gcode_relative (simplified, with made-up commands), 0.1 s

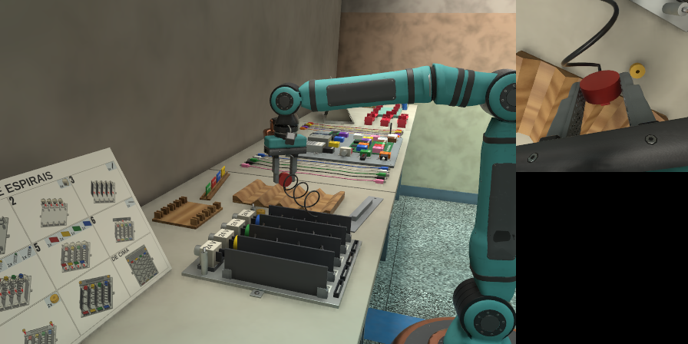R 637 -40 973, 0 -1 -100, 90 44 -1, 38. Base. Camera 543 1214 1348, 13 -95 -27, -99 -14 2

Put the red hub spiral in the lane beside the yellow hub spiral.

G91 G1 X6.2 Y22.9 Z0.1 A0.4 B-0.2 C4.3 S28.4
